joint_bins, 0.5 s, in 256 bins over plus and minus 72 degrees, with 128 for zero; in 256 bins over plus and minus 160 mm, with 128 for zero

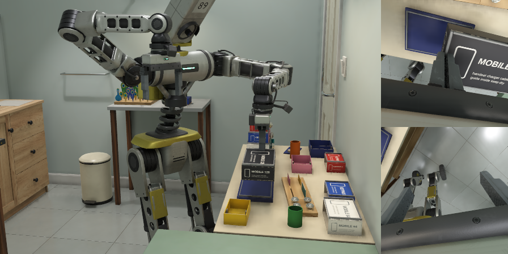R joints -19 125 36 112 -55 88 -142, 362 -293 375, 0 0 -100, 0 -100 0, 110. L joints 84 15 -89 80 85 -89 105, 479 31 169, -1 1 -100, 64 -77 -1, 3. Torso joints 463. Base. Camera 1486 -1078 577, -76 61 -22, 62 78 -2

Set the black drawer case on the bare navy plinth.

128 128 128 128 128 128 128 255 123 112 124 115 124 134 132 0 129 128 128 128
